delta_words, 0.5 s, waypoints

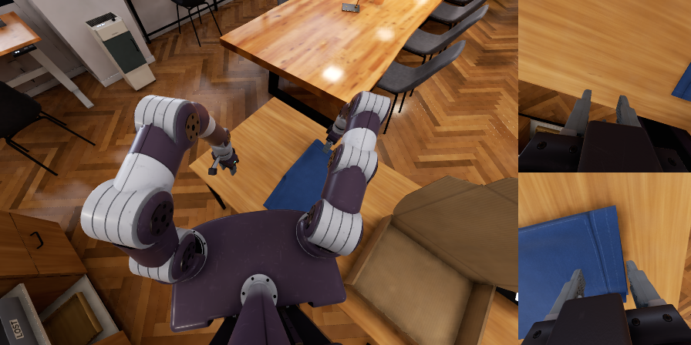R 360 777 546, -4 100 -4, 67 5 74, 65. L -133 710 377, 0 100 -1, 84 -1 -54, 41. Base. Camera 841, 0 89 45, 100 0 0

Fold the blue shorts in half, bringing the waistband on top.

R right 9 down 50 away 1 tipnear 3 ccw 2 tipleft 2 L right 0 B500500500
